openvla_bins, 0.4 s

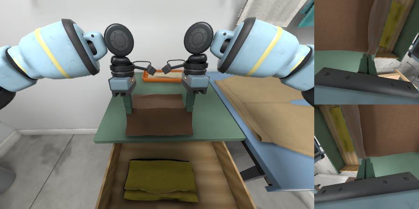R 114 12 376, 1 89 46, -2 -46 89, 2. L -99 18 373, 1 88 47, -1 47 -88, 2. Base. Head 0 45. Camera 1155, 0 -71 -71

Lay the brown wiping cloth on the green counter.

127 130 152 101 128 128 0 128 130 151 102 128 128 0 128 128 128 128 128
